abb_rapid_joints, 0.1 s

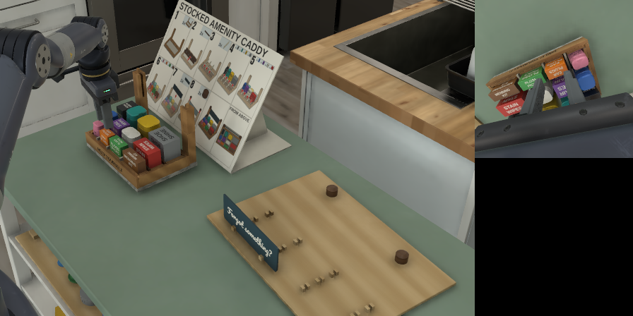R joints -42 70 32 -2 75 50, 558 439 113, 5 0 -100, 13 99 0, 34. Torso joints 575. Base. Camera -37 -793 963, 51 63 -59, 78 -63 0
MoveAbsJ [-42.0,70.4,32.2,-2.1,75.3,50.1], vmax, fine, tool0;
g_MoveTo 33.7;
Set_torso [574.5];
Set_base [0.0,0.0,0.0];

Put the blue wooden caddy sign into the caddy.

MoveAbsJ [-37.9,63.9,44.8,0.0,71.3,53.5], vmax, fine, tool0;
Set_base [0.0,0.1,0.0];
